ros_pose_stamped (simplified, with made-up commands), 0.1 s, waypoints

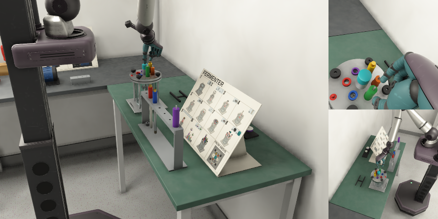R 422 281 266, -15 21 -97, 75 66 3, 16, tips 15 25 124, 15 69 126, 7 44 74, -10 40 66, -21 38 59. Base. Camera 75 -1169 711, 26 86 -43, 96 -28 0
pose: {position: {x: 0.4220, y: 0.2811, z: 0.2657}, orientation: {x: -0.405, y: -0.905, z: -0.065, w: 0.114}}
gripper: {position: 0.0165}
thumb: {thumb_x: 0.0147, thumb_y: 0.0248, thumb_z: 0.1242}
index: {index_x: 0.0149, index_y: 0.0688, index_z: 0.1257}
middle: {middle_x: 0.0065, middle_y: 0.0438, middle_z: 0.0741}
ring: {ring_x: -0.0102, ring_y: 0.0402, ring_z: 0.0658}
little: {little_x: -0.0215, little_y: 0.0385, little_z: 0.0592}
base: {forward: 0.0000, left: 0.0000, turn_left: 0.000}

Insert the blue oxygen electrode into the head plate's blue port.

pose: {position: {x: 0.4134, y: 0.2228, z: 0.2688}, orientation: {x: -0.346, y: -0.932, z: -0.052, w: 0.094}}
gripper: {position: 0.0178}
thumb: {thumb_x: 0.0148, thumb_y: 0.0238, thumb_z: 0.1242}
index: {index_x: 0.0145, index_y: 0.0697, index_z: 0.1257}
ring: {ring_x: -0.0103, ring_y: 0.0402, ring_z: 0.0653}
little: {little_x: -0.0212, little_y: 0.0385, little_z: 0.0594}
base: {forward: 0.0000, left: 0.0001, turn_left: 0.000}
